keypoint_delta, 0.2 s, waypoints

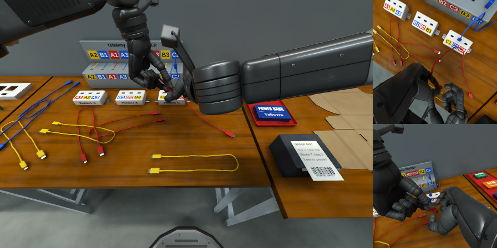R -43 254 336, -65 70 30, 42 0 91, 15, tips 17 26 106, 17 68 108, 6 43 73, -10 39 63, -21 39 57. L -56 236 340, 67 69 -28, 65 -72 -23, 0, tips 15 -37 124, 16 -56 125, 7 -45 63, -10 -42 56, -22 -42 51. Base. Head 0 36. Camera 422, 0 77 64, 100 0 0

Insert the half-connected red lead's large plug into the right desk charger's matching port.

R518496492498500496502500504t500500500i500500500m500500501r500500501l500500502 L500500500501500500501500500t501489496i502511497m500500500r500499499l500500500 B500500500 E499500
